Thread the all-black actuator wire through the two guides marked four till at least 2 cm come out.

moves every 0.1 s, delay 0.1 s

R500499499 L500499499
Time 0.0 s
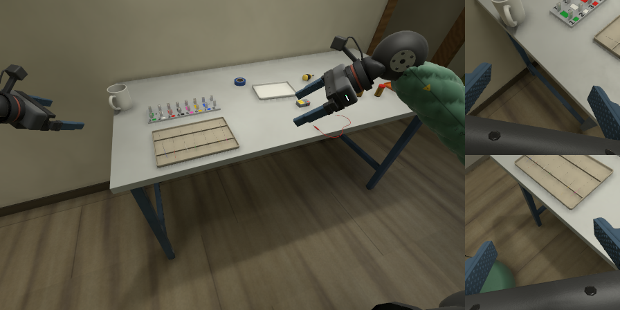C544 R539574371428566519523497597110e668604301 L377587385515563576582535455110e326622247

R497499501500501500500
R493499503500503500500
R485500509499506499500
R476500514499509499500
R467501520499513499500
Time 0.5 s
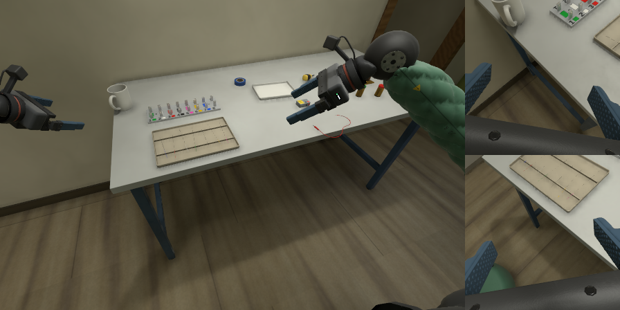C544 R533574375430567524531498595110e663605309 L377587385515563576582535455110e326622248

R462502524499516499500
R459502526498517499500
R457501527498518499500
R457501527498518498500e442514550
R458502527498518498500
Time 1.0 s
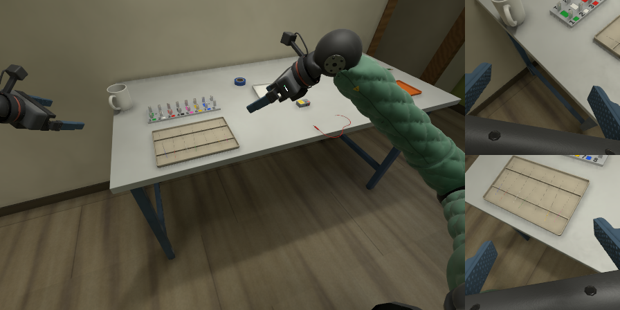C544 R513576388441570541557500582110e641611332 L378588385515563576582535455110e326622247

R457502527498518498500
R459502526498518499500
R459502526498518499500
R459502526499518499500
R459502526499517498500
